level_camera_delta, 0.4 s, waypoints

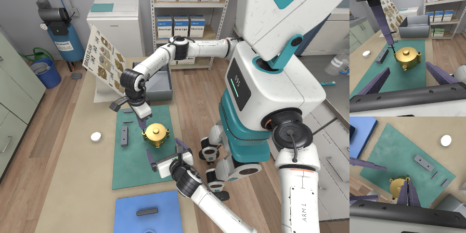R -120 599 395, 0 100 0, -59 0 81, 5. L -24 649 318, -34 57 75, 91 1 41, 128. Base. Camera 1615, 3 80 60, 100 -4 0

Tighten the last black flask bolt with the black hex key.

R500500499500597500495 L500500500 B500500500
